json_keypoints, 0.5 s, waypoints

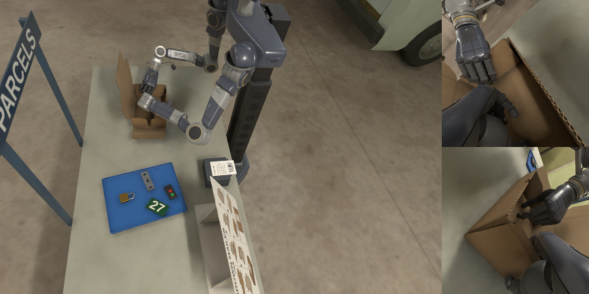R 459 -119 25, 44 -1 -90, 5 100 2, 14, tips 16 33 123, 21 63 124, 4 62 123, -13 60 121, -27 64 109. L 436 44 17, 1 1 -100, 2 100 1, 25, tips 16 -16 124, 16 -69 124, 7 -43 73, -10 -40 64, -21 -39 58. Base. Camera 407 1045 1117, -22 -55 -80, -97 18 15
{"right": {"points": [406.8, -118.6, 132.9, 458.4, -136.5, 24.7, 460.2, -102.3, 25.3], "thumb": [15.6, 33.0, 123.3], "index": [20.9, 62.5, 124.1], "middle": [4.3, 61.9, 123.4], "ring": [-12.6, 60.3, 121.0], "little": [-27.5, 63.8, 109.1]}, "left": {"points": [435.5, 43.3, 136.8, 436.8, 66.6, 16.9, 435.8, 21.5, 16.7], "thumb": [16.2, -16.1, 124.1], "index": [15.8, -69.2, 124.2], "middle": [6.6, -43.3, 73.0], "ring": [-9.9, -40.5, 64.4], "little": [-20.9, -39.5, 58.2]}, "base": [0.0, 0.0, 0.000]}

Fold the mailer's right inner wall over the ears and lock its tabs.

{"right": {"points": [420.6, -96.2, 133.4, 455.2, -127.1, 22.1, 457.7, -103.6, 18.9], "thumb": [14.1, 36.3, 122.2], "index": [20.9, 63.5, 124.0], "middle": [4.3, 64.0, 123.9], "ring": [-12.4, 60.6, 120.6], "little": [-27.4, 64.3, 109.1]}, "left": {"points": [434.5, 44.3, 126.9, 435.3, 67.2, 6.9, 434.1, 21.7, 6.9], "thumb": [14.9, -18.8, 124.2], "index": [14.5, -74.7, 125.3], "middle": [6.6, -43.5, 72.2], "ring": [-10.0, -40.4, 64.5], "little": [-21.2, -39.6, 57.2]}, "base": [-0.1, 0.0, 0.000]}
